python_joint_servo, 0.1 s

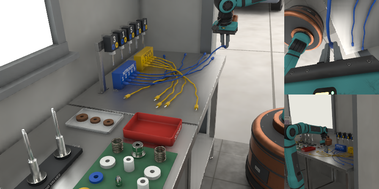R joints -32 -12 114 -12 86 126, 458 192 943, -1 -25 -97, 100 -3 0, 12. Camera 91 1572 1349, 49 -76 -44, -85 -52 -6
arm.servo_j([-0.558, -0.207, 1.989, -0.214, 1.503, 2.191])
arm.gripper.move(0.012)

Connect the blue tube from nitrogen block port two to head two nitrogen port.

arm.servo_j([-0.588, -0.177, 1.911, -0.285, 1.533, 2.020])
arm.gripper.move(0.000)
